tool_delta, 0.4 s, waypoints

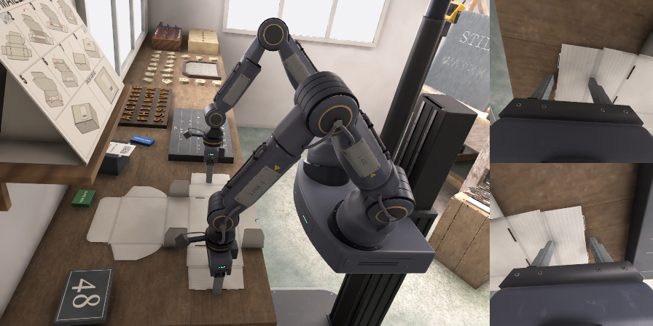R -39 714 1076, 1 100 -7, -1 7 100, 70. L 11 714 619, -1 100 7, -21 -7 98, 69. Base. Camera 1584, 6 52 85, 99 -12 0

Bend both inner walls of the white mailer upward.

R498488509500499500500 L499512510500499500500 B500500500
